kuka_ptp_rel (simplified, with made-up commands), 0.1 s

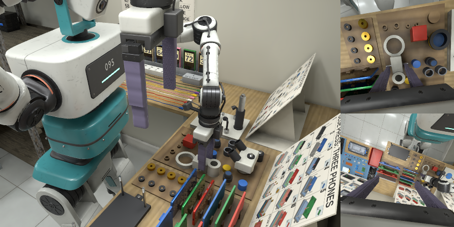R joints 157 35 -125 88 -39 103 -137, 383 -217 1256, 0 0 -100, 0 100 0, 128. L joints 98 23 -115 101 93 -67 64, 428 80 847, 0 0 -100, 20 98 0, 52. Torso joints 367. Base. Camera 551 -603 1503, -29 78 -55, 94 33 -2

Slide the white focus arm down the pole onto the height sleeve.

L: GRIP(23.9)
